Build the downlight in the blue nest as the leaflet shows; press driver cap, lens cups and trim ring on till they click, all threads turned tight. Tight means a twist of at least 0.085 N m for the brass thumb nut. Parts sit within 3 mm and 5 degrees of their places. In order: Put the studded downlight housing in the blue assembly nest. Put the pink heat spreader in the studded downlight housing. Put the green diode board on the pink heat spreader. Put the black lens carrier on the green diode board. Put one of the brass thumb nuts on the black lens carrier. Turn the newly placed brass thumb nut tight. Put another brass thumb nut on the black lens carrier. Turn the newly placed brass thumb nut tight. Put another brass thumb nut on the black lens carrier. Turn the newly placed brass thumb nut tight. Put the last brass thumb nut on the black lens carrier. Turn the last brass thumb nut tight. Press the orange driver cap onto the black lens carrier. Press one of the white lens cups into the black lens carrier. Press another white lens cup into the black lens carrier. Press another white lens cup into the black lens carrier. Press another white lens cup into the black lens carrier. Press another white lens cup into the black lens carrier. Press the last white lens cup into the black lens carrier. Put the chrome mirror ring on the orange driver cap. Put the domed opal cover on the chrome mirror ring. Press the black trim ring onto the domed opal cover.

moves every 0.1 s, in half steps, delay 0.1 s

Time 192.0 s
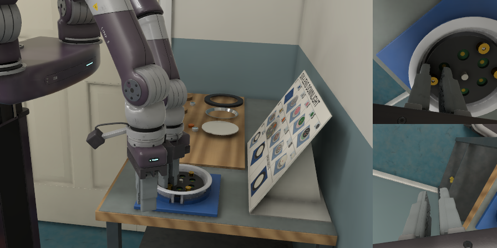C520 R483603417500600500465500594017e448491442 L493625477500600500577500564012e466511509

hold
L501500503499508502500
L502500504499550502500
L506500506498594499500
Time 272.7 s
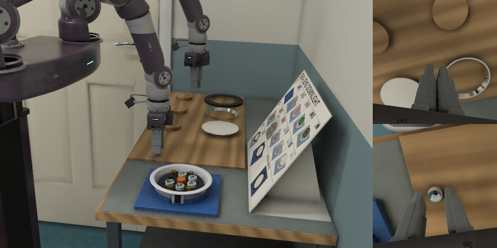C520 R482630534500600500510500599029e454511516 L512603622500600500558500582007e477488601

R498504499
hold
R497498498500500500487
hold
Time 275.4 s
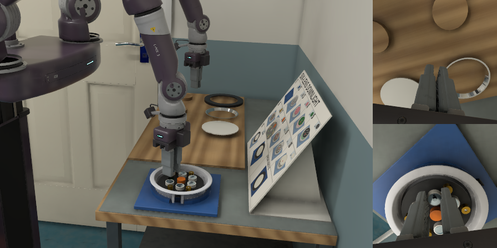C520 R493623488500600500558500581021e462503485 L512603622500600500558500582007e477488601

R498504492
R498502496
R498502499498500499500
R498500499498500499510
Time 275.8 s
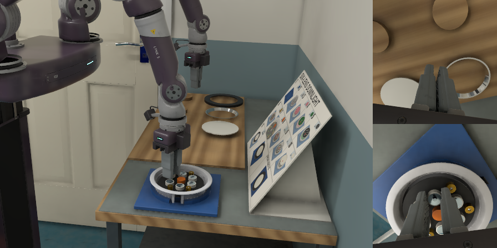C520 R493624487500600500558500581021e463504484 L512603622500600500558500582007e477488601

R497500501500500500504
hold
R498500499
hold
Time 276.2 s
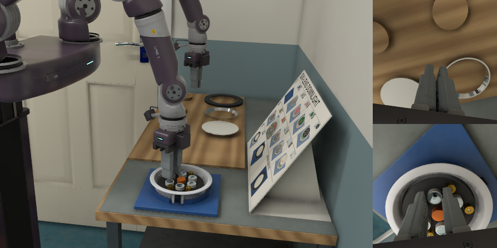C520 R493624487500600500558500581025e463504484 L512603622500600500558500582007e477488601

R498496499
R498494499500500500484
R498494499
hold
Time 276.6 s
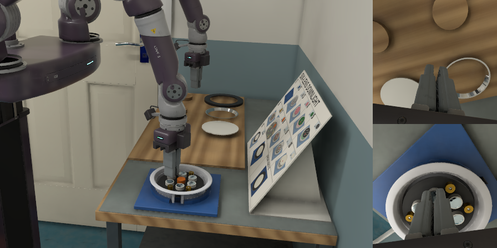C520 R494624487500600500558500581007e462504484 L512603622500600500558500582007e477488601

R498500499
R498504499
R498506499
R498508499
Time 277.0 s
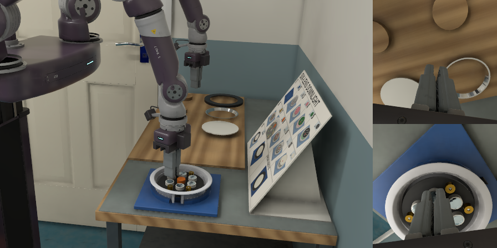C520 R494624487500600500558500581007e463504484 L512603622500600500558500582007e477488601

R498512499
R498516499
R498518499
hold
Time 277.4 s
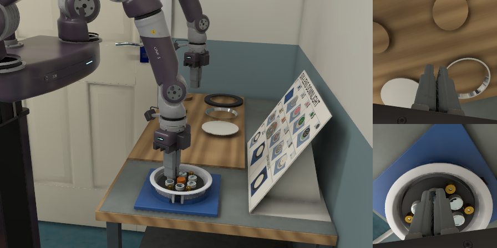C520 R494624487500600500558500581007e463505484 L511603622500600499558500582007e477488601

hold
R498510499 L511506502500512500540
R497502498 L525514506500526500540
R496484495 L543526515500546500540
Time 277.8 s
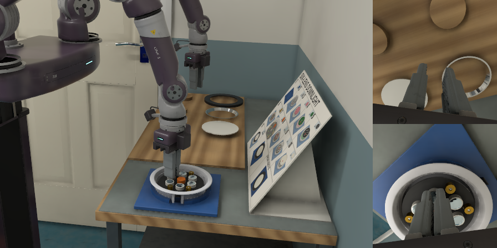C520 R494624487500600500558500581007e463504484 L514605622500600499565501576047e479491602

R496464488500498500500 L557536522501562498525
R493452465501492498500 L563544523501572498500
R489454439501486498500 L565546524501576498500
R485462411500482500500 L566544522501576498500
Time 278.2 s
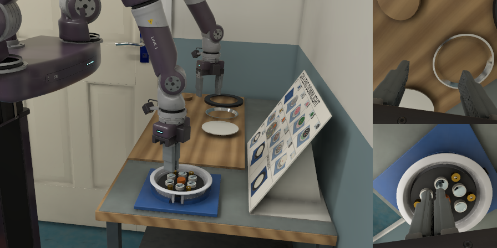C520 R492616480501600501554499584007e460496479 L528615628499600499594502534072e486506604

R483470391499476502500 L562540522502570497500
R482474381497474501500 L548532518500554496500
R482474381497474501500 L531520510499534497500
R481474380497472501500 L514508504501516498500
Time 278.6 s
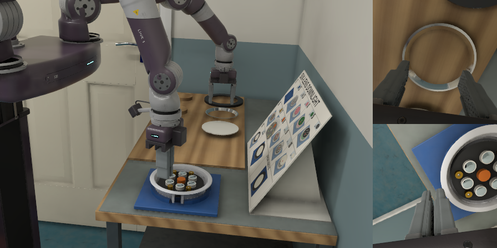C520 R489610456500600501537499593007e456491463 L538622632498600499600501493072e490522605

R481474380499472502500 L502502501
R481476382499474502500
R482478392498478499500 L498498499501500498500
R486482416498482499500
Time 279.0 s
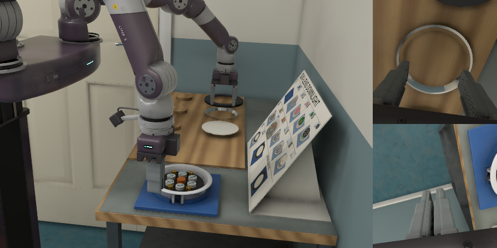C520 R485605432501600501519499598007e450490449 L539622632499600500600501491072e490523605

R492488445497488501500
R496494472
R496496491
hold
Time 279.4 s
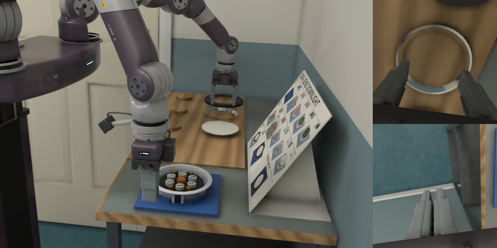C520 R484603425500600500513500599007e449490445 L539622632499600500600501491072e490523605

hold
L497510498
L497522498
L497534498
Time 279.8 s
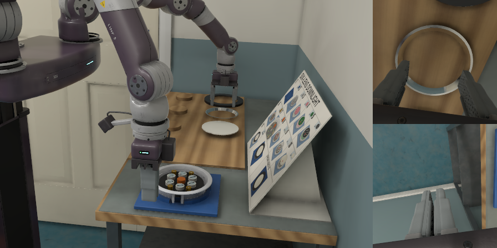C520 R484603425500600500513500599007e449489445 L539625632499600500600501491072e490526605

L498540496
L498534496
L498518499500500500518
L497506501
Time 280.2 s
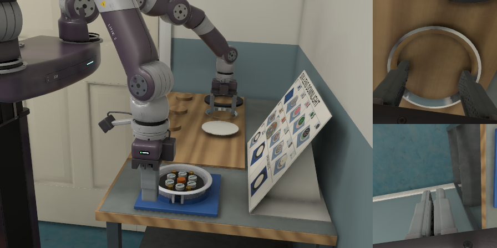C520 R485603425500600500513500599007e449489445 L539632631499600500600501491087e490533605

hold
hold
L497500498
hold
hold
hold
L497500498500500500503
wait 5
L497492498
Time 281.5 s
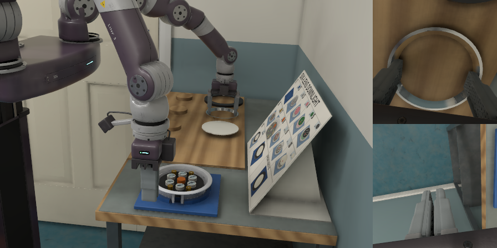C520 R484603425500600500513500599007e449490445 L539632631499600500600501491090e490533605

L494480494
L490466478
L486462454
L479464423
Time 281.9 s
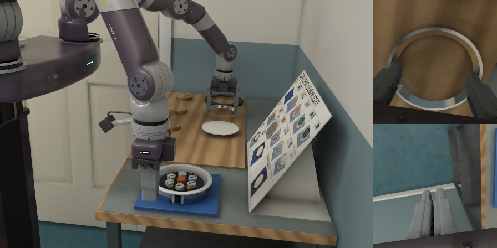C520 R484603425500600500513500599007e449489445 L538627627500600500600500491090e491523603

L473470400
L468474388
L465478379
L466484377
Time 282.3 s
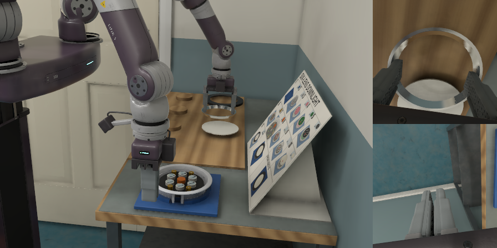C520 R484603425500600500513500599007e449490445 L532622603500600500600500491090e491508590

L465488379
L465492379
L466496377
Re500502500 L467498378e503484419
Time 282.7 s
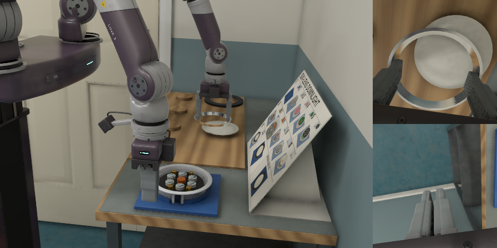C520 R484603425500600500513500599007e449489445 L525620577500600500600500491090e491501574

L466498377
L466500377
L467500376
L467498378
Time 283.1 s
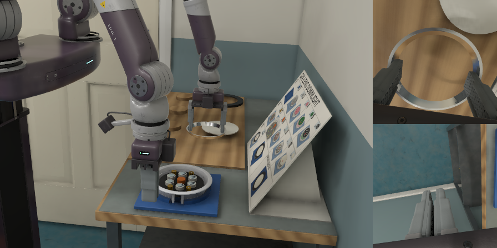C520 R484603424500600500513500599007e449490446 L518620551500600501600500491090e489499555

L466498377
L466498377
L467500378
L467500378
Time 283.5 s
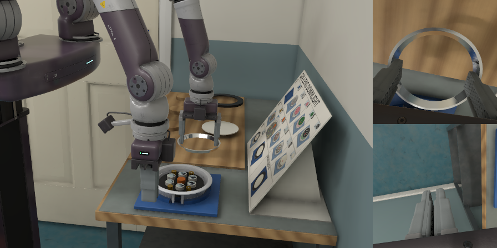C520 R484603424500600500513500599007e449490446 L512620525500600501600500491090e483500537

L466498377
L466498377
L466500380
L471502392
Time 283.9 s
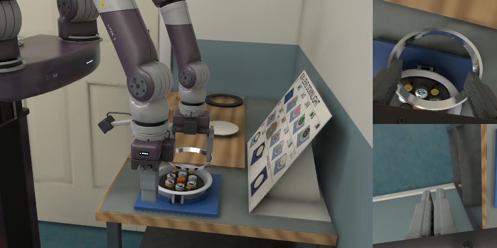C520 R484603424500600500513500599007e449490446 L505620498500600501600500491090e476503522

R499498502 L476502410
L483504440
L490506468
L496502488
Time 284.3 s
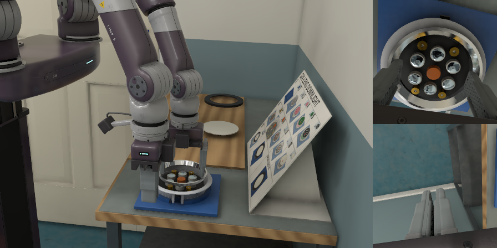C520 R484604424500600500513500599007e449490446 L501622484500600500600500491090e472508514

hold
hold
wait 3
L500498504
hold
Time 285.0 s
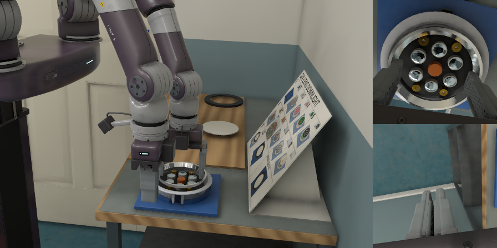C520 R484604424500600500513500599007e449490445 L501622484500600500600500491090e472508514

hold
hold
L499500502
L498504503
L498506503
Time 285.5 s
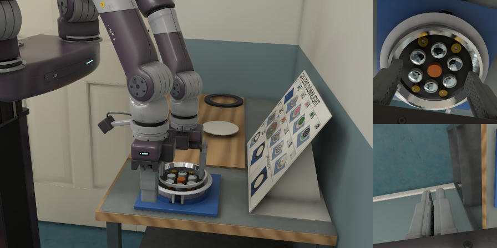C520 R484604424500600500513500599007e449490445 L501622484500600500600500491090e472509514

L499504502
L499504502
L499506502
L499508502
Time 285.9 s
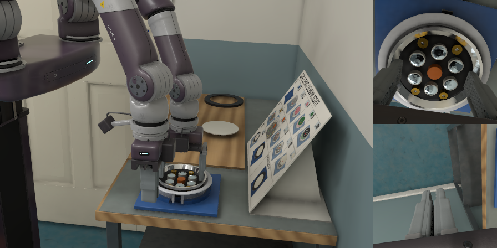C520 R484604424500600500513500599007e449490445 L501624484500600500600500491090e472510514

L499508502
L498508503
L499508502
L499506502
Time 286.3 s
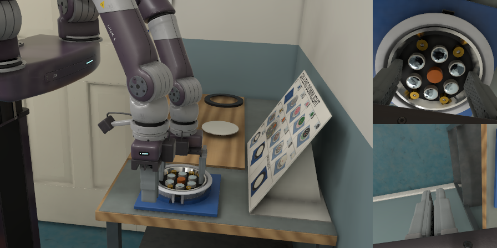C520 R484603424500600500513500599007e449490445 L501626484500600500600500491090e472512514

L499498502
hold
hold
hold
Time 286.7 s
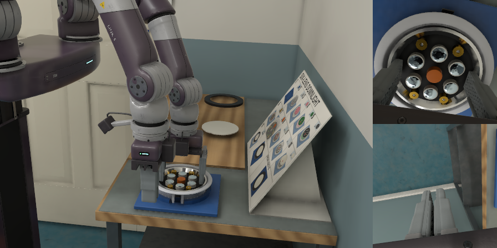C520 R484604424500600500513500599007e449490445 L501626484500600500600500491090e472512514

hold
L498498503
L498498503500500500490
hold
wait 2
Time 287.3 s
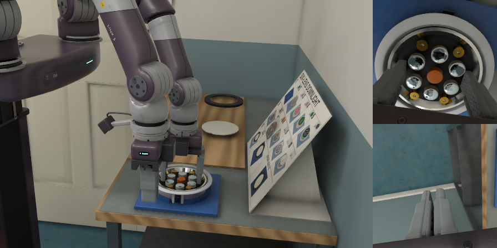C520 R484604424500600500513500599007e449490445 L501626484500600500600500491080e472512514

hold
L499496502
L499490502
L499478502
L499466502
L498466503
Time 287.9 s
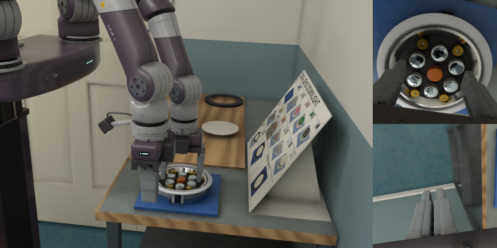C520 R484604424500600500513500599007e449490445 L501623484500600500600500491080e472508514

L498470503
L499480502
hold
hold
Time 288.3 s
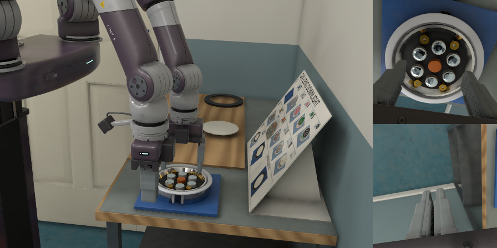C520 R484603424500600500513500599007e449490445 L501618484500600500600500491080e471505515

hold
B500503502
B501513509
B503528518
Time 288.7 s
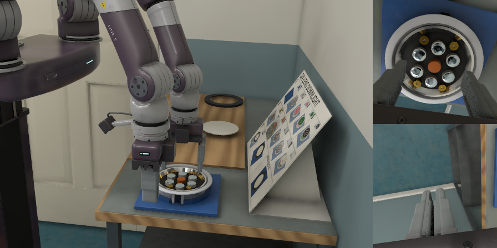C520 R486604426500600501512499599007e450490448 L502618486500600500600500492080e472505518

B504542527
B505551533
B505553535
B504546531
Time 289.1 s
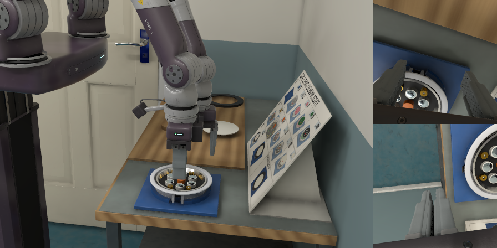C520 R503603457500600500503500600007e465489473 L513618518499600499600501502080e480505545

B503536524
L492496490 B502521514
hold
hold
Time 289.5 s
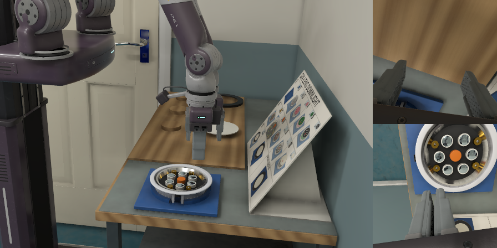C520 R509603471500600500498500600007e471490486 L517618533500600499600500506080e482504558

hold
hold
hold
hold
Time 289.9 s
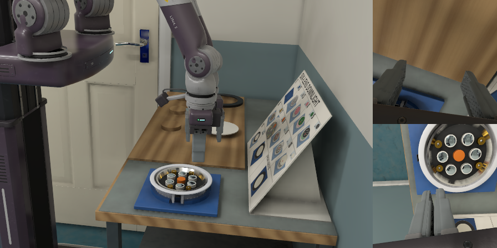C520 R509604470500600500498500600007e471490486 L517618532500600500600500506080e482505558

hold
hold
R501500517500492500540 L501498513500502500514
R505502541500482500540 L508496529500504500500
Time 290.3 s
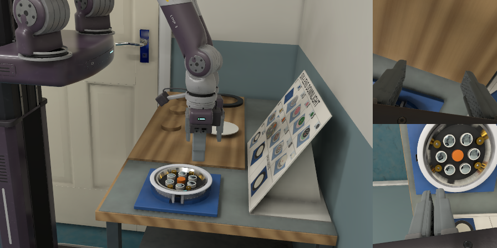C520 R509604471500600500496500600019e471490486 L517618532500600500600500506092e483504558

R512506571500468500540 L513496551500506500500
R516510595500458500540 L519496568500508500500
R518514608500452500535 L522496575500510500500
R520514616500448500500 L524494579500510500500
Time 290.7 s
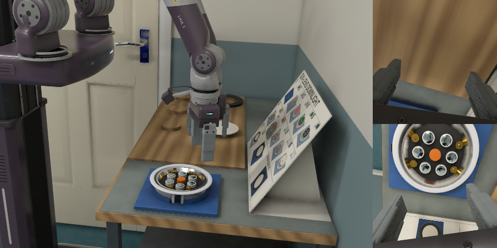C520 R513606489500600500467500594094e475491497 L521617545500600499600500500094e486502566

R521514614501446498500 L523494580500510500500
R521514617503444499500 L523494580501510498500
R520512616503446499500 L521496579503510499500
R521514614501448498500 L522494578503510499500
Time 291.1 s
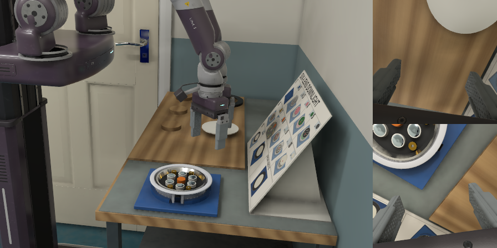C520 R518610514499600500432500574094e478495513 L527616562500600500600500492094e491500576

R521514614501448498500 L522494578500510500500
R522514615503446499500 L521494579500510500500
R522514613503448499500 L521494579503510499500
R522514613503452499500 L521496579503510499500
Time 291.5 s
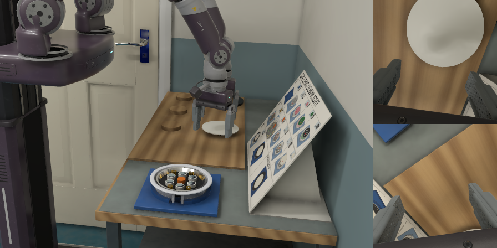C520 R523613539499600500409500542094e480502528 L532615580499600499599500484094e494499588

R520512607503462499500 L520500578
R520512600501472498500 L520502578501504498500
R519510587501484498500 L520504578
R516510576 L518506573
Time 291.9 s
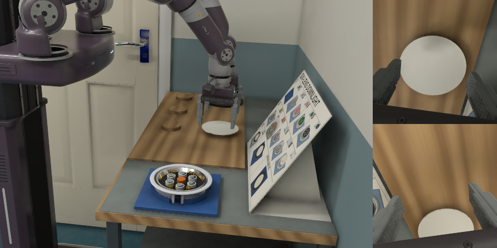C520 R528616560499600499402499521094e481512540 L537616597500600499598500480094e496501599

R513508555 L510506551502500501500
R507504535 L506504532
R502500515 L502500515
hold
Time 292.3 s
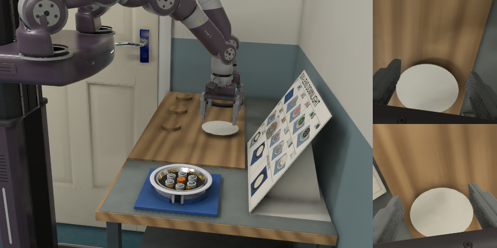C520 R530617569499600500402499521094e480518544 L538617606499600500598501480094e497503604

hold
hold
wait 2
L498498496
hold
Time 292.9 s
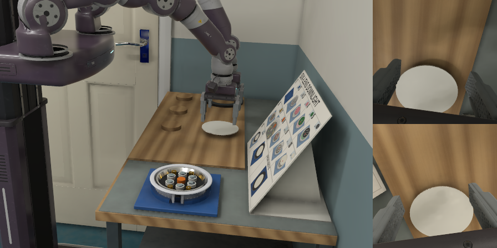C520 R530617569500600500402500521094e481518544 L539617606499600500598501480094e497503604

L498498496
hold
hold
hold
R497506498500500500474 L497506498500500500474
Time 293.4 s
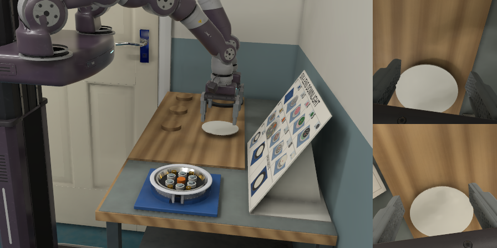C520 R530617569500600500402500521094e481518544 L538617605499600500598501480094e497503604

R498516496 L497516498
R496528495 L498528496
R496538495 L498540496
R497540498 L498540496
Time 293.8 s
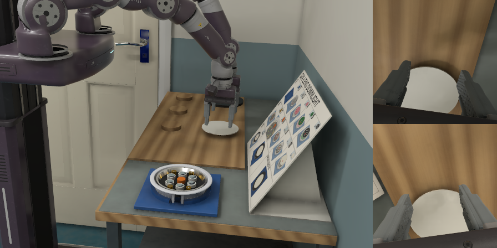C520 R530622569499600500402499521068e481523544 L538622605499600500598501480068e499508604

R498534499 L496536495
R498522503 L495524492
R497514505 L495514490
R499506506 L497504489
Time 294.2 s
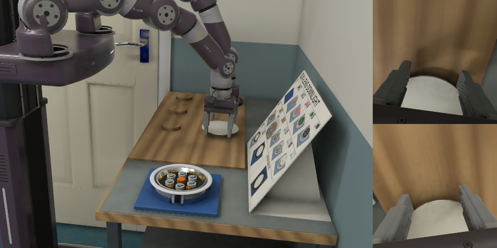C520 R530629569499600500402499521068e481529545 L538630604499600500598501480068e500513603

R499502509 L497502486
R500502512 L497502486
R500500514 L495502485498498499500
hold
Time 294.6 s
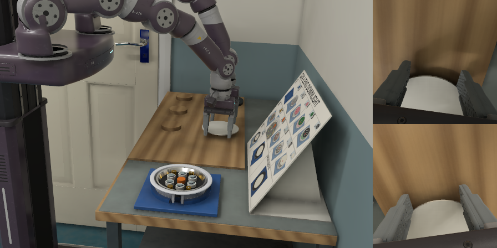C520 R530630569499600499402500521069e481530545 L538630604499600501598501479068e500514602

hold
R500494512 L496494483
R499486506 L494486480
R494472491 L490474463
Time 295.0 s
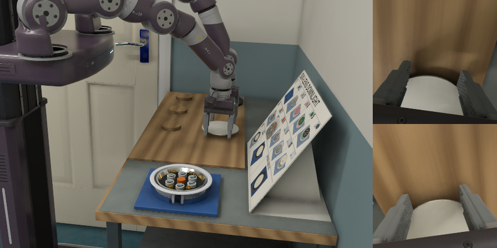C520 R530630569499600498402499521069e481529545 L538629603499600502598501478069e499512601

R486462470 L483466444
R477462446506502499500 L474466418496498500500
R471464425 L467470397496500500500
R470470413506502499500 L467476387
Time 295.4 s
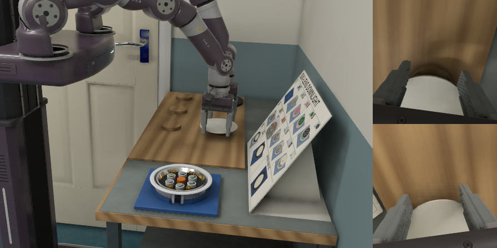C520 R526624558499600498402500522069e481515538 L534623592499600502597501478069e496505592

R469476410506504499500 L464482383
R467484409 L464490383494500499500
R468490407 L463494382
R468494407503504502500 L464496383493500500500
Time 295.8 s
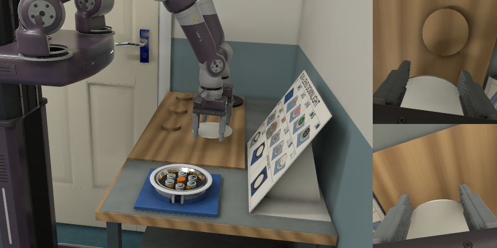C520 R518620536500600499403500523069e480504526 L527621570500600503597501476069e492503578

R469494405 L464496383
R469494405503504499500 L464496383494500499500
R468496404503504499500 L463496382494502499500
R468496404503506499500 L463496382
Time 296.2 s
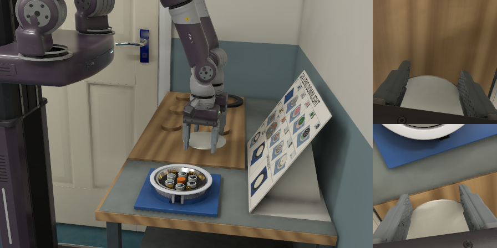C520 R511620514500600499403500525069e479500511 L520620548500600503597501475069e486505564

R469496403 L464496381493502500500
R469496405502504501500 L463496382493502500500
R469496403502506501500 L463496382493502500500
R469496403 L463496382
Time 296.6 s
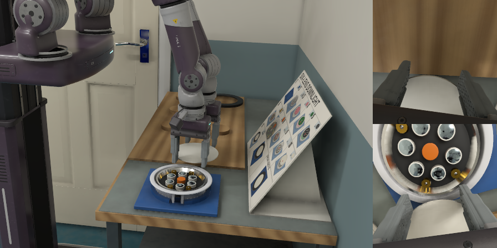C520 R503620492499600500403499526069e476498495 L513620525499600503596501474069e479510551

R468498407 L462498387493504500500
R473500419501506498500 L465500401
R479504440 L471504418
R487506464 L480504445
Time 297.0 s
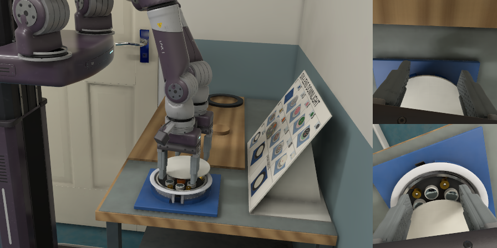C520 R496621471500600500404500528069e471499482 L507621504500600504596501472069e473518542

R496506488 L487504468
hold
R502498508
hold
